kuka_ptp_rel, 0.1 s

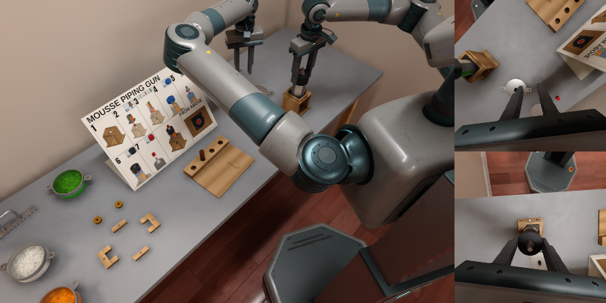R joints 94 16 -85 97 -85 95 -114, 574 6 173, 0 0 -100, -27 96 0, 58. L joints 108 33 -108 87 105 -84 46, 672 206 178, -1 1 -100, 8 100 0, 38. Torso joints 691. Base. Camera -221 516 888, 59 -15 -79, -29 -96 -3

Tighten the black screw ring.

R: PTP_REL {A1 0.08, A2 -0.10, A3 -0.28, A4 -0.08, A5 -0.08, A6 -0.12, A7 5.77}
R: GRIP(51.8)
